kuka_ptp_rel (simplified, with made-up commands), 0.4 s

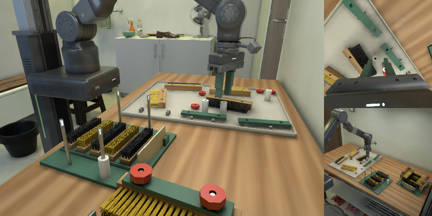R joints 5 57 66 0 57 29, 662 -118 81, 0 0 -100, -56 -83 0, 33. Torso joints 434. Base. Camera 693 -799 301, -30 88 -38, 95 32 -1

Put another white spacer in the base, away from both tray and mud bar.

PTP_REL {A1 -0.84, A2 0.69, A3 -0.61, A4 -0.20, A5 0.08, A6 0.63}
GRIP(33.7)
